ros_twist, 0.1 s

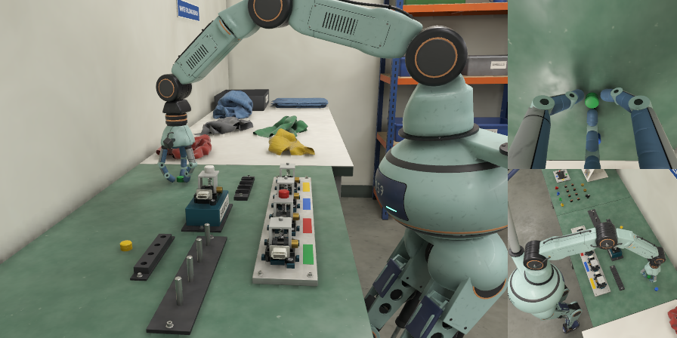R 537 -318 13, 0 0 -100, 71 -70 0, 30, tips 0 -23 147, 20 11 146, -20 12 146. Base. Camera 502 892 364, -14 -95 -27, -99 15 -2

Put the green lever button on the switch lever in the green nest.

twist: {linear: {x: 0.000, y: 0.000, z: 0.000}, angular: {x: 0.00, y: 0.00, z: 0.00}}
gripper: {position: 0.019}
thumb: {thumb_x: 0.000, thumb_y: 0.000, thumb_z: 0.000}
index: {index_x: 0.000, index_y: 0.000, index_z: 0.000}
middle: {middle_x: 0.040, middle_y: -0.030, middle_z: 0.000}
cmd_vel: {linear: {x: 0.000, y: 0.000}, angular: {z: 0.00}}
